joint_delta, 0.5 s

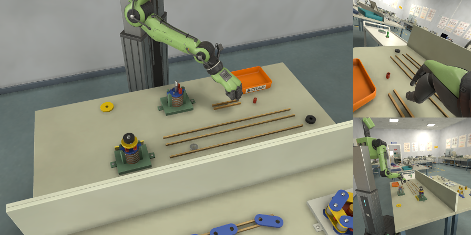R joints -16 9 91 -32 32, 404 -220 869, 16 17 -97, 93 -37 8, 9, tips 15 30 124, 15 64 125, 6 44 74, -10 40 66. Torso joints 937. Base. Camera 606 -1186 1749, -30 63 -72, 91 42 -1

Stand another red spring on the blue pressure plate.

R607407410489539501t500499500i500500500m500500500r500500500
